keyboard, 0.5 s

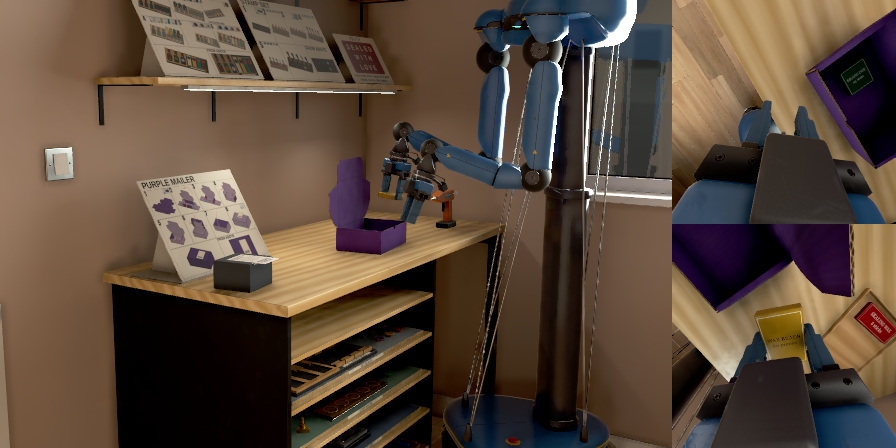R 199 341 2710, -17 99 -1, -70 -11 70, 54. L 229 373 2375, -32 94 -12, -33 0 94, 36. Base. Camera 493, 0 16 99, 100 -1 0

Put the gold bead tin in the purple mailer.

R> a41 f33 s122 i2 q17 j4 x3
